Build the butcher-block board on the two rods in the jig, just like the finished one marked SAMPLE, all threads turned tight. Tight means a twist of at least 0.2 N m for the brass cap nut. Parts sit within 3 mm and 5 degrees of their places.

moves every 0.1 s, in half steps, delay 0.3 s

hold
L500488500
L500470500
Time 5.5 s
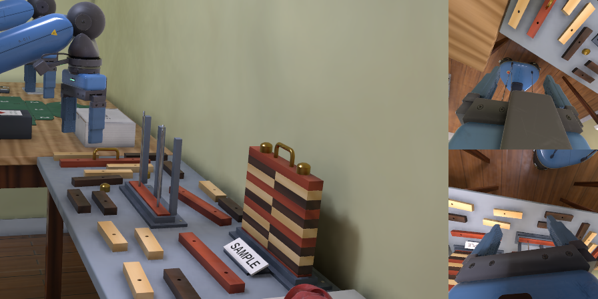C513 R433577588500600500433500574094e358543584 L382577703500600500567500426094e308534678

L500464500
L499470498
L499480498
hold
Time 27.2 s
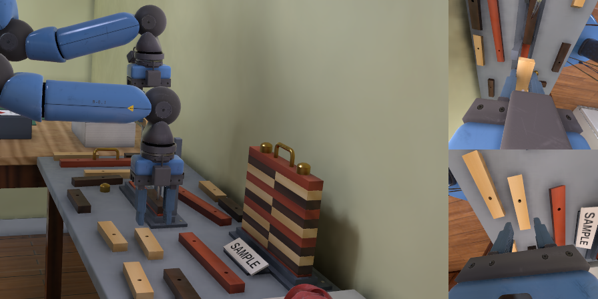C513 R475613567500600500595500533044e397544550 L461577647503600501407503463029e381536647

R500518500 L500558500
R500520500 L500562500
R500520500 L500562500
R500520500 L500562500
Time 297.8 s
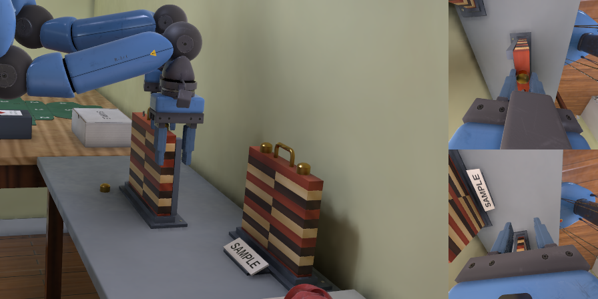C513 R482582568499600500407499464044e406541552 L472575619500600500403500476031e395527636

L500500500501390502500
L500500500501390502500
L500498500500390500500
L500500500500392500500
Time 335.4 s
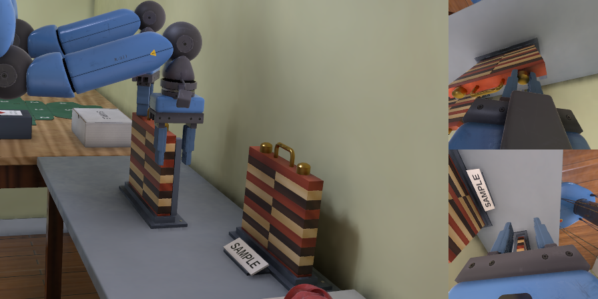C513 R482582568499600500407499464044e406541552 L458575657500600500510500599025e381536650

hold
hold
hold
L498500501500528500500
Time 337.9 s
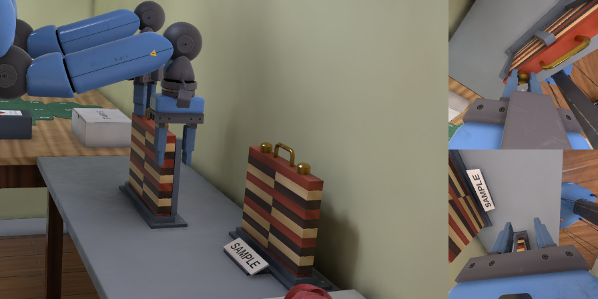C513 R482582568499600500407499464044e406541552 L458575657500600500436500423025e380536650

L498502501500610500500
L498502501500610500500
L498502501500610500500
L498502501500608500500
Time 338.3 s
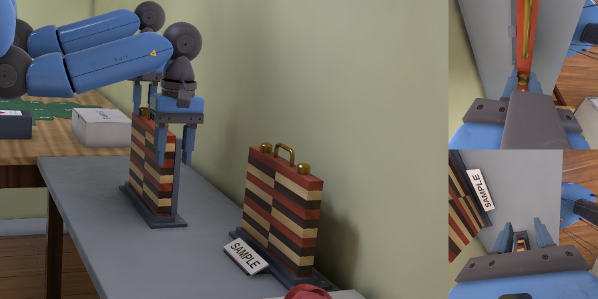C513 R482582568499600500407499464044e406541552 L458576657500600500400500496025e381536650

L498502501500608500500
L498502501500606500500
L498502501500592500500
L498502501500570500500
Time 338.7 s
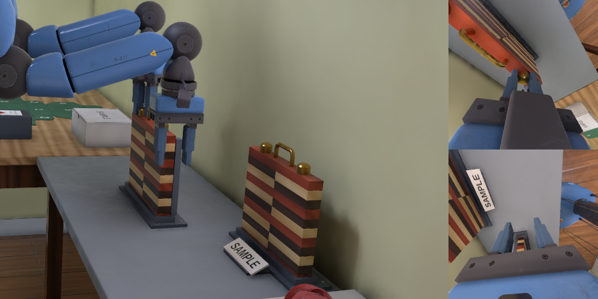C513 R482582568499600500407499464044e406541552 L458576657500600500423500564025e381536650

L498502501500538500500
L498502501500512500500
hold
L498502501500500500500
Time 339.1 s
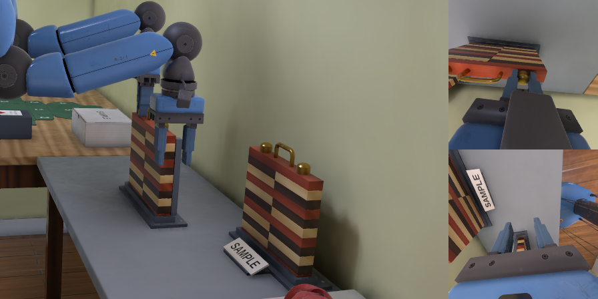C513 R482582568499600500407499464044e406541552 L458576657500600500475500597025e381536650

hold
L500500500
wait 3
L498500501500500500510
L498500501500500500507
hold
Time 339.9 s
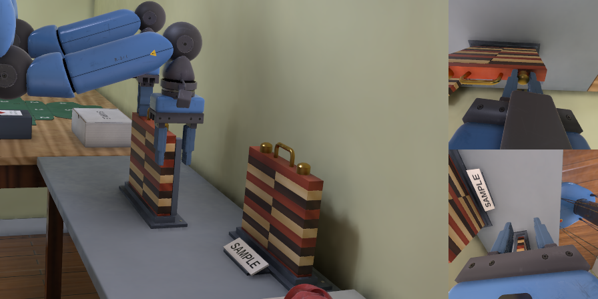C513 R482582568499600500407499464044e406541552 L458576657500600500476500597025e381536650

hold
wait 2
L500498500500498500500
L502500499500478500500
L500500500500450500500
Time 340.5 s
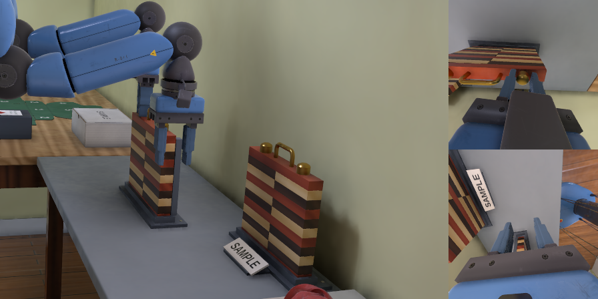C513 R482582568499600500407499464044e406541552 L458576657500600500476500597032e381536650

L499500498500422500500
L497500500500402500500
L498500501500394500500
L500498500500390500500
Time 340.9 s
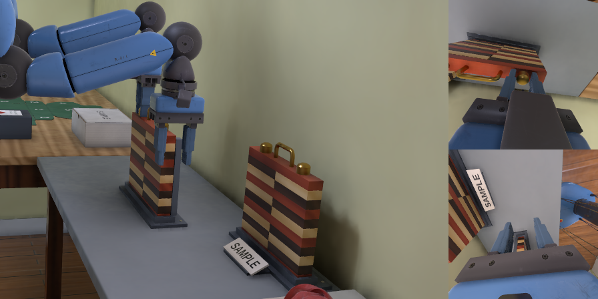C513 R482582568499600500407499464044e406541552 L458576657500600500458500591032e381536650

L500498500500390500500
L500498500500390500500
L499500498500390500500
L499500498500390500500
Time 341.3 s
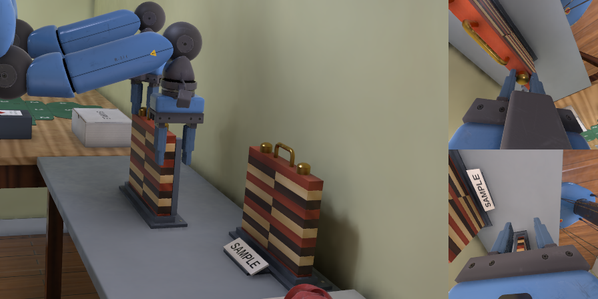C513 R482582568499600500407499464044e406541552 L458576657500600500403500524032e381536650

L500500500500390500500
L500498500500392500500
L500498500500392500500
L500500500500390500500
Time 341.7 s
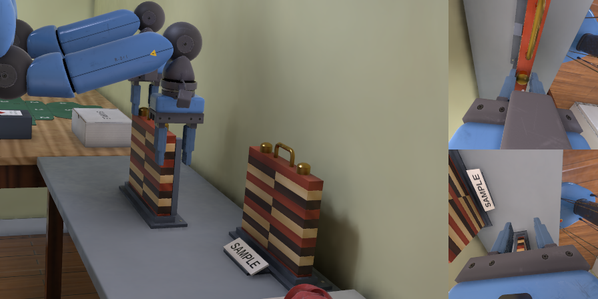C513 R482582568499600500407499464044e406541552 L458576657500600500417500444032e380536650

L500500500500390500500
L499498498498390501500
L499498498498390501500
L500500500500390500500
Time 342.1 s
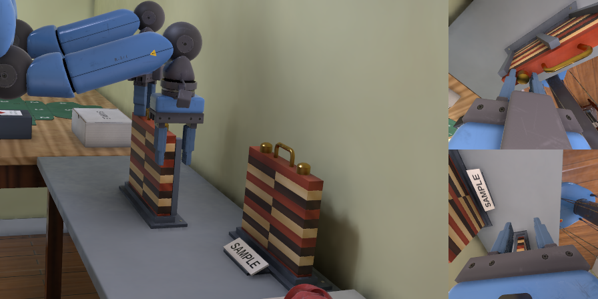C513 R482582568499600500407499464044e406541552 L458576657500600500486500401032e380536650

L500500500500390500500
L500498500500392500500
L500498500500392500500
L500498500500390500500
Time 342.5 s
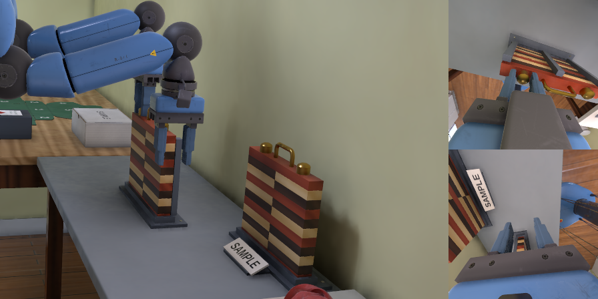C513 R482582568499600500407499464044e406541552 L458575657500600500556500417032e380536650

L500500500500390500500
L500500500500390500500
L497498500500390500500
L497498500500390500500
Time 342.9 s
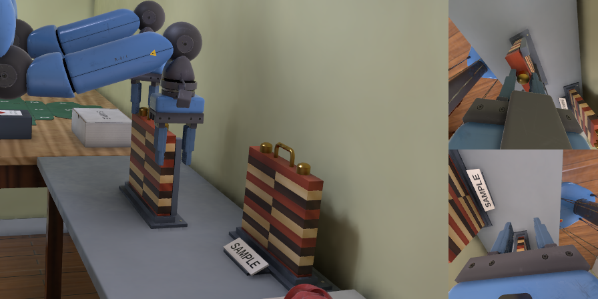C513 R482582568499600500407499464044e406541552 L458575657500600500599500486032e380536650

L500500500500392500500
L500500500500392500500
L500498500500406500500
L500498500500426500500
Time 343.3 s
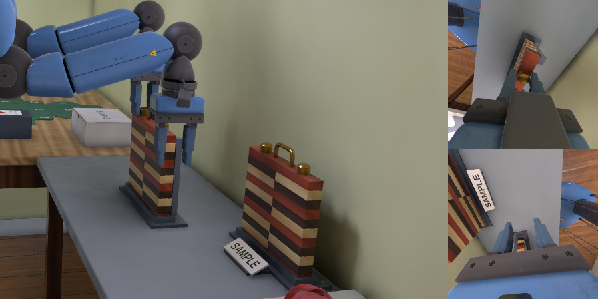C513 R482582568499600500407499464044e406541552 L457575657500600500569500572032e380536650

L500500500500454500500
hold
hold
L500498500500500500468
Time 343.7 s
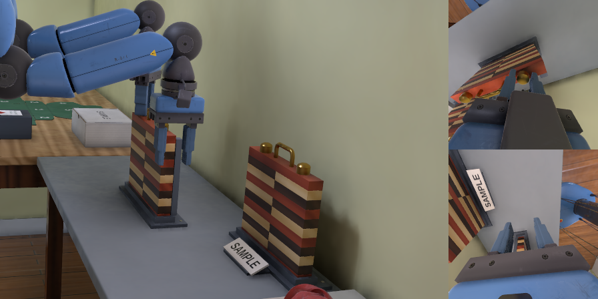C513 R482582568499600500407499464044e406541552 L458575657500600500516500599032e380536650

hold
hold
hold
L500500500500502500500
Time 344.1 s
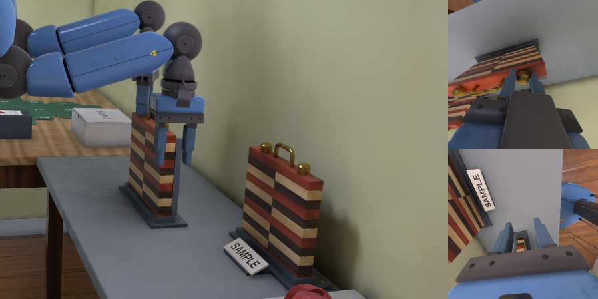C513 R482582568499600500407499464044e406541552 L458575657500600500508500600028e381536650

L500500500500524500500
L499500498500552500500
L499500498500578500500
L500500500500598500500
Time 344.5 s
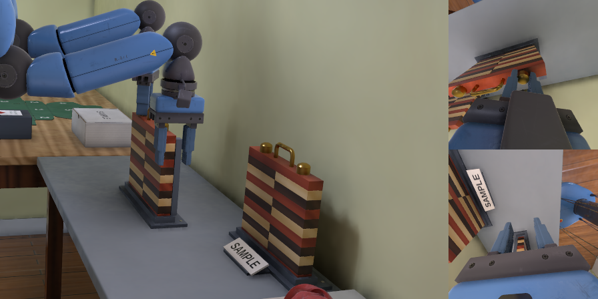C513 R482582568499600500407499464044e406541552 L458575657500600500515500599025e381536650

L500500500500606500500
L500500500500608500500
L499500498500610500500
L499500498500610500500
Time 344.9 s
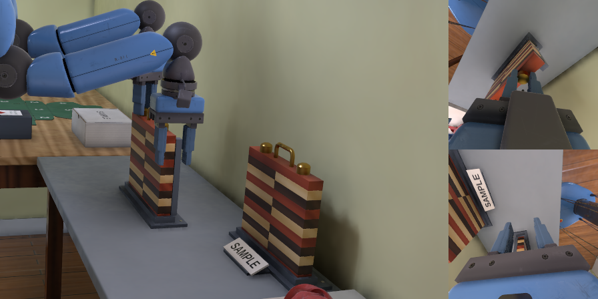C513 R482582568499600500407499464044e406541552 L458575657500600500568500573025e381536650

L499500498500610500500
L500500500500610500500
L500500500500610500500
L499500498500608500500
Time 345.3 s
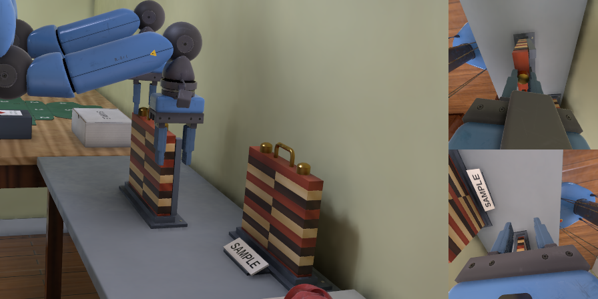C513 R482582568499600500407499464044e406541552 L458575657500600500600500499025e380536650

L499500498500608500500
L499500498500610500500
L500500500500610500500
L500500500498610501500
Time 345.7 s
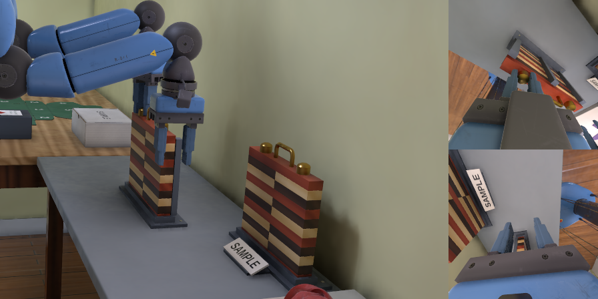C513 R482582568499600500407499464044e406541552 L458575657500600500566500425025e380536650

L498500501498610501500
L497500500500610500500
L497500500499610498500
L498500501500610500500
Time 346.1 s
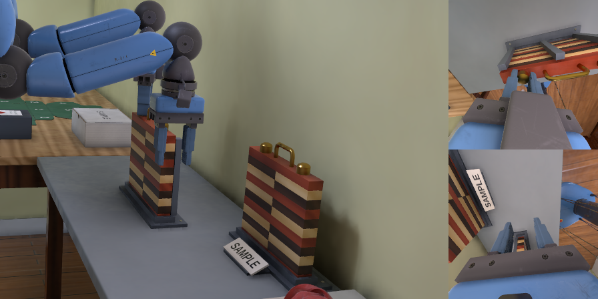C513 R482582568499600500407499464044e406541552 L458575657500600500488500401025e381536650

L498500501500608500500
L498500501500608500500
L498500501500610500500
L498500501500610500500
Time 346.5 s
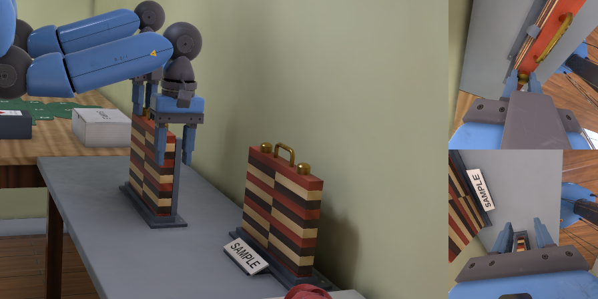C513 R482582568499600500407499464044e406541552 L458575656500600499413500451025e380536650

L498500501500610500500
L498500501500610500500
L498502501500608500500
L498502501500608500500
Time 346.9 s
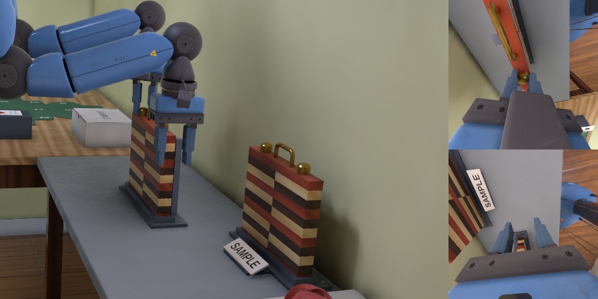C513 R482582568499600500407499464044e406541552 L458575656500600500405500533025e381536650

L498502501500594500500
L500500500500576500500
L500500500500546500500
hold
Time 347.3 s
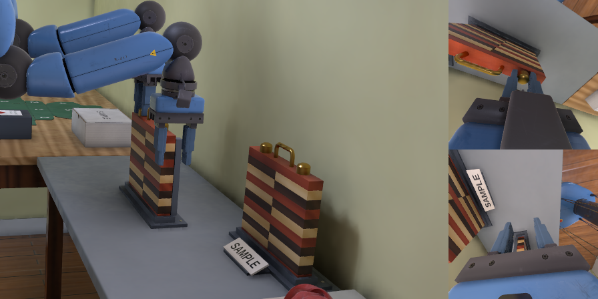C513 R482582568499600500407499464044e406541552 L458575656499600500450500586025e381536650

L498500501500502500500
hold
L500500500500500500510
L500500500500500500506
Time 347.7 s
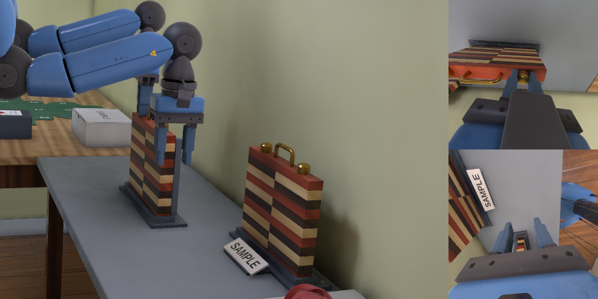C513 R482582568499600500407499464044e406541552 L458575657499600500475500597025e381536650

hold
hold
L500500500500498500500
L500500500500478500500
L500500500500450500500
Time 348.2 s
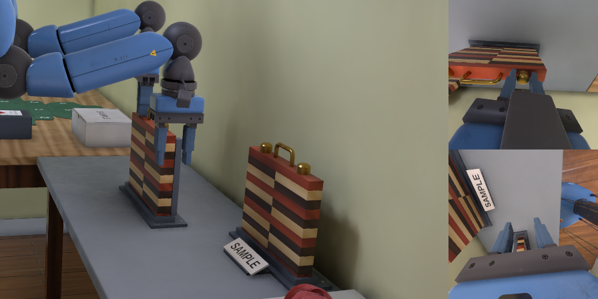C513 R482582568499600500407499464044e406541552 L458575657499600500475500597035e381536650

L499498498500422500500
L499498498500402500500
L500500500500394500500
L498500501500392500500
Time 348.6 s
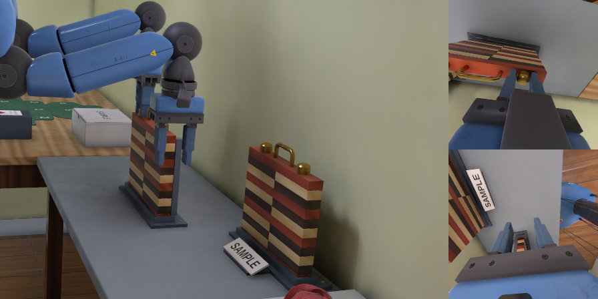C513 R482582568499600500407499464044e406541552 L458576657499600500451500587031e381536650

L500500500500390500500
L500500500500390500500
L500500500500390500500
L500498500500392500500
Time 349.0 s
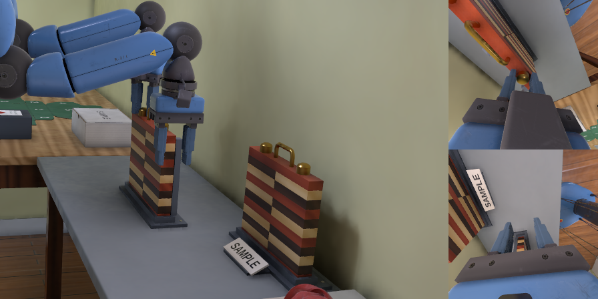C513 R482582568499600500407499464044e406541552 L458575657500600500403500524031e381536650

L500498500500392500500
L500500500500390500500
L499500498500390500500
L499500498500390500500
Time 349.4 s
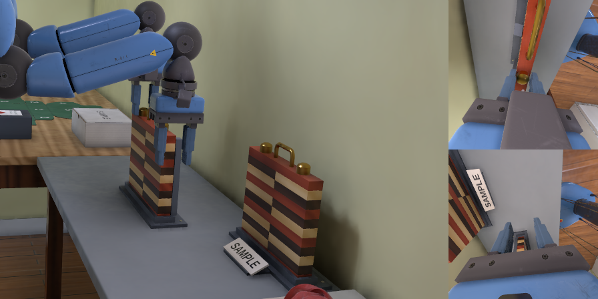C513 R482582568499600500407499464044e406541552 L458575657500600499412500453031e380536650

L498500501498390501500
L498500501498392501500
L500498500500392500500
L500498500500390500500
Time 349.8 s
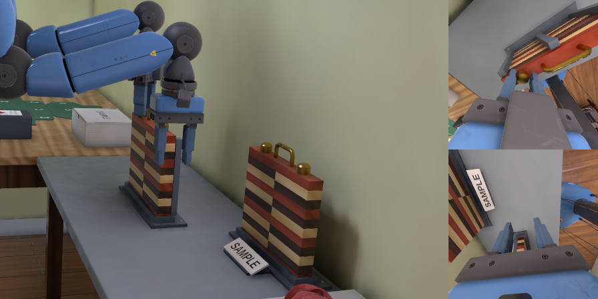C513 R482582568499600500407499464044e406541552 L458576656500600500486500401031e380536650

L500500500500390500500
L500500500500390500500
L500500500500392500500
L500500500500392500500
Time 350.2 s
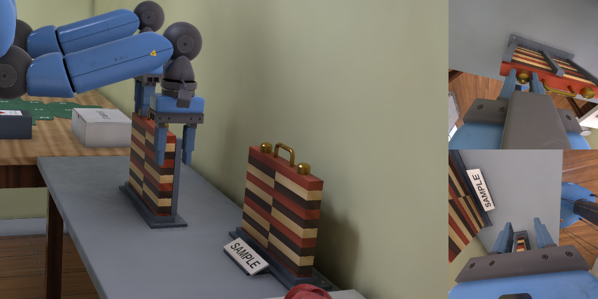C513 R482582568499600500407499464044e406541552 L458575657500600500564499424031e380536650

L500498500500390500500
L500498500500390500500
L499500498500390500500
L499500498500392500500
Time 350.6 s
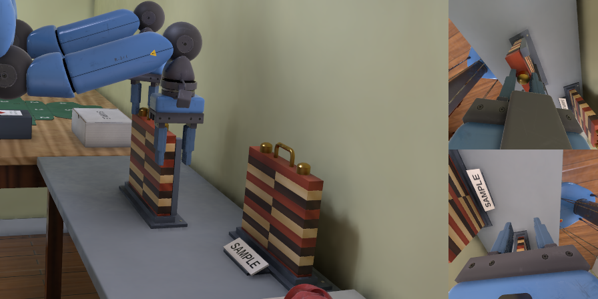C513 R482582568499600500407499464044e406541552 L458576657500600500600500496031e380536650

L498500501500392500500
L498500501500392500500
L500500500500404500500
L500498500500424500500
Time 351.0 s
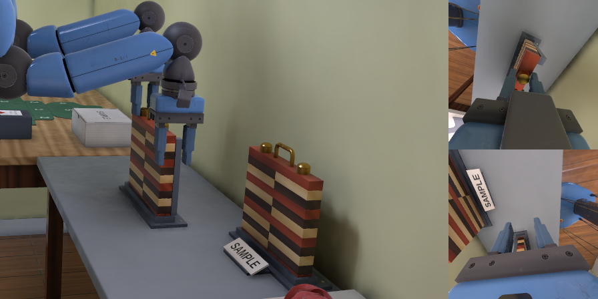C513 R482582568499600500407499464044e406541552 L458575656500600500570500572031e380536650

L500498500500456500500
L500500500500484500500
hold
hold
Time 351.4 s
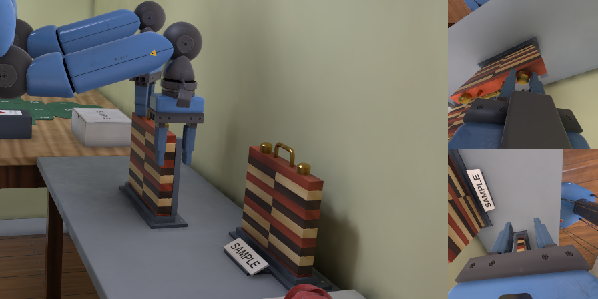C513 R482582568499600500407499464044e406541552 L458575657500600500512500599031e381536650

L499498498500500500469
hold
hold
hold
hold
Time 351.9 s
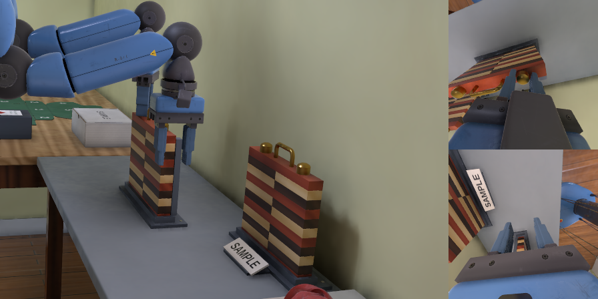C513 R482582568499600500407499464044e406541552 L458575656500600500508500600031e381536650

L500500500
L500500500500502500500
L500500500500524500500
L500500500500552500500
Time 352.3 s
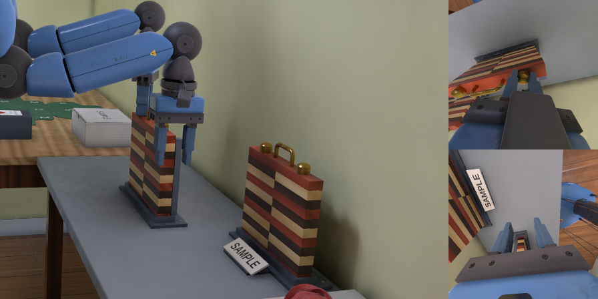C513 R482582568499600500407499464044e406541552 L458575657500600500508500600024e381536650

L500500500500578500500
L500500500500596500500
L500500500499606498500
L499500498499610498500
